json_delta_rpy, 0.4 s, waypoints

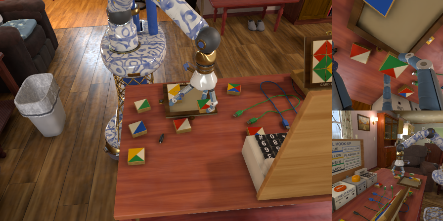R 526 296 854, 0 0 -100, -3 100 0, 109, tips 0 -112 126, 34 17 148, -33 17 148. Base. Camera 1139 129 1426, -72 4 -69, 10 99 -4

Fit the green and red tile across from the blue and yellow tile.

{"arm": {"position": {"x": -91.7, "y": 4.7, "z": -10.5}, "rotation": {"roll": -0.4, "pitch": 0.4, "yaw": -2.9}, "grip": 0.66, "thumb": {"thumb_x": 0.0, "thumb_y": 0.5, "thumb_z": 0.1}, "index": {"index_x": -7.3, "index_y": -1.5, "index_z": -1.3}, "middle": {"middle_x": 7.9, "middle_y": -1.0, "middle_z": -1.2}}}
